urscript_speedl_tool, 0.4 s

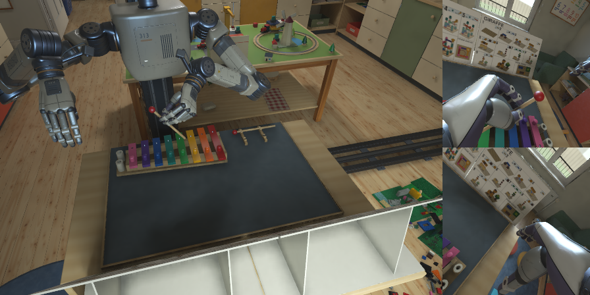R -397 468 610, 0 100 0, 38 0 -93, 96, tips 15 -12 123, 21 106 124, 4 106 125, -13 107 122, -28 104 102. L -183 524 733, -78 52 -35, -41 0 91, 3, tips 15 -37 123, 23 -55 125, 6 -55 125, -10 -43 56, -22 -42 51. Base. Camera 720, 0 66 75, 100 0 0

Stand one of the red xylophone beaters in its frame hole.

speedl(in_tool([0.000, 0.000, 0.000, 0.00, 0.00, 0.00]), a=5) # right
rq_move(0) # right
set_thumb([0.000, 0.000, 0.000]) # right
set_index([0.000, 0.000, 0.000]) # right
set_middle([0.000, 0.000, 0.000]) # right
set_ring([0.000, 0.000, 0.000]) # right
set_little([0.000, 0.000, 0.000]) # right
speedl(in_tool([0.132, 0.018, 0.175, 0.11, 0.71, -0.05]), a=5) # left
rq_move(255) # left
set_thumb([0.000, 0.000, 0.000]) # left
set_index([0.000, 0.000, 0.000]) # left
set_middle([0.000, 0.000, 0.000]) # left
set_ring([0.000, 0.000, 0.000]) # left
set_little([0.000, 0.000, 0.000]) # left
set_base([0.000, 0.000, 0.000])
